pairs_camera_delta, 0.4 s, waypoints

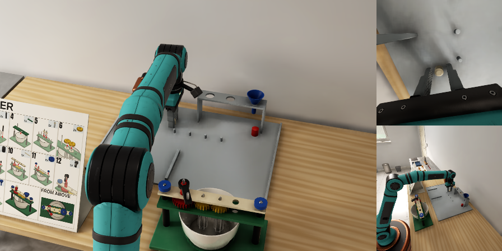R -49 -18 1494, 0 78 62, -24 60 -76, 32. Base. Camera 1801, 0 -78 -62

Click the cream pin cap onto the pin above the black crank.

position x=+1 y=+0 z=-1 rotation rx=-0.1 ry=+0.4 rz=+0.3 grip=-32 | base forward=+0 left=+0 turn_left=+0.0
